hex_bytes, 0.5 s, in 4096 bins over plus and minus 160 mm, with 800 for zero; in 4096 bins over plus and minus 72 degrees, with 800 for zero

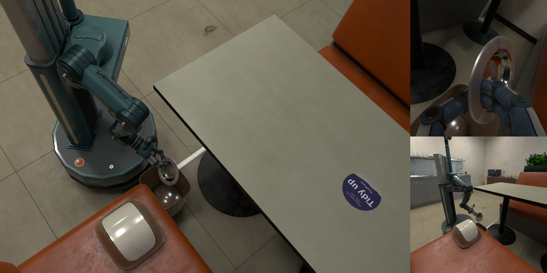R -60 1404 607, 80 45 -40, -24 -37 -90, 0, tips 0 -7 121, 10 5 123, -10 6 123. Camera 1847, 7 88 46, 100 -8 0

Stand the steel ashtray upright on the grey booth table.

BD0C2B6CC80C7EA5D6FFF800800800800800800800800800
